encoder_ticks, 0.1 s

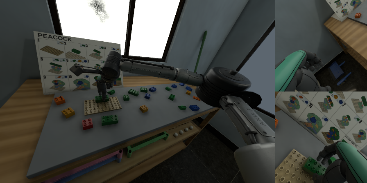R joints 128 40 -100 100 68 -69 64, 654 -104 54, 1 -1 -100, 100 3 1, 31, tips 16 22 124, 24 69 126, 5 68 125, -10 43 56, -22 41 51. L joints 144 104 -74 121 100 -98 14, 401 419 217, -1 0 -100, -100 9 1, 53, tips 15 -13 125, 21 -81 125, 4 -81 126, -12 -82 122, -27 -84 109. Torso joints 70. Base. Head -28 12. Camera 259 -44 343, 71 -47 -52, -44 -88 18
3506,2501,908,3187,2822,1258,2774,31,16,22,124,24,69,126,5,68,125,-10,43,56,-22,41,51,3685,3236,1212,3424,3184,932,2204,53,15,-13,125,21,-81,125,4,-81,126,-12,-82,122,-27,-84,109,70,0,0,2048,1724,2182

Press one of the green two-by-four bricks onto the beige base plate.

3516,2544,921,3178,2836,1241,2744,51,16,11,124,24,82,126,6,81,125,-10,41,60,-22,40,54,3684,3236,1211,3425,3184,933,2205,53,15,-13,125,21,-82,126,4,-81,126,-12,-82,122,-27,-84,109,70,0,0,2048,1724,2182
